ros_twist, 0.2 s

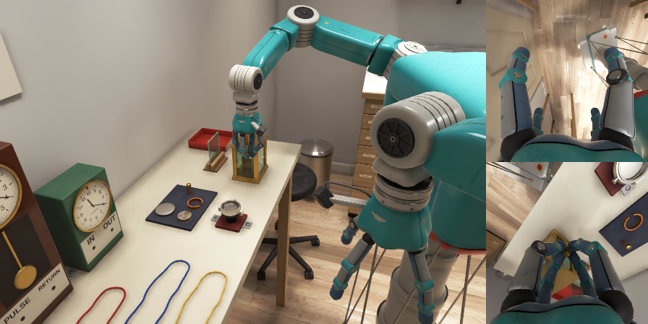R 479 -189 131, 0 -1 -100, 93 -36 0, 11, tips 0 -12 123, 12 0 122, 0 12 123, -12 0 123. L 299 340 234, 0 0 -100, 40 -91 0, 126, tips 0 73 123, 73 0 123, 0 -73 123, -73 0 123. Base. Camera 473 663 604, 2 -86 -51, -100 -1 -3

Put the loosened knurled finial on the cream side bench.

right_twist: {linear: {x: 0.038, y: 0.066, z: -0.106}, angular: {x: 0.04, y: 0.00, z: -2.07}}
right_gripper: {position: 0.000}
right_thumb: {thumb_x: 0.000, thumb_y: 0.005, thumb_z: -0.005}
right_index: {index_x: -0.010, index_y: 0.000, index_z: -0.005}
right_middle: {middle_x: 0.000, middle_y: -0.010, middle_z: -0.005}
right_ring: {ring_x: 0.010, ring_y: 0.000, ring_z: -0.005}
left_twist: {linear: {x: 0.000, y: 0.000, z: 0.000}, angular: {x: 0.00, y: 0.00, z: 0.00}}
left_gripper: {position: 0.126}
left_thumb: {thumb_x: 0.000, thumb_y: 0.000, thumb_z: 0.000}
left_index: {index_x: 0.000, index_y: 0.000, index_z: 0.000}
left_middle: {middle_x: 0.000, middle_y: 0.000, middle_z: 0.000}
left_ring: {ring_x: 0.000, ring_y: 0.000, ring_z: 0.000}
cmd_vel: {linear: {x: 0.000, y: 0.000}, angular: {z: 0.00}}
